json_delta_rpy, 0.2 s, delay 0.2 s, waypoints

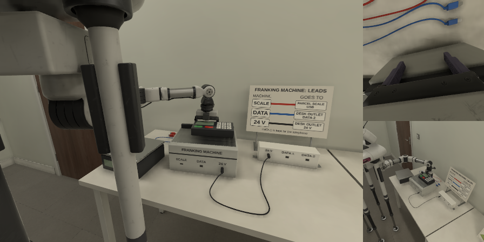R 690 -406 117, 2 1 -100, -23 -97 -1, 100. Base. Camera -204 -284 455, 96 2 -30, 1 -100 -2

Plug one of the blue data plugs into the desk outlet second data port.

{"arm": {"position": {"x": -43.9, "y": 5.2, "z": -2.0}, "rotation": {"roll": 0.0, "pitch": 1.0, "yaw": -1.4}, "grip": 0.91}, "base": {"forward": -0.6, "left": 0.1, "turn_left": -0.1}}
